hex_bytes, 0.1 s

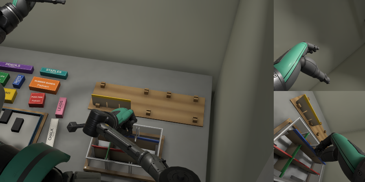R -13 1050 707, 43 90 -7, 17 -1 99, 0, tips 15 45 123, 24 51 126, 6 50 125, -10 41 59, -22 40 54. L -199 601 886, 98 -12 15, 17 23 -96, 96, tips 15 12 123, 21 -106 124, 4 -106 125, -13 -107 122, -28 -104 102. Camera 1158, 1 76 65, 100 -2 0

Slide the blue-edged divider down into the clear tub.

8177FE827800800800FED7FC80D800800800800800800800800800800800800800800800801800800800000800800800800800800800800800800800800800800800
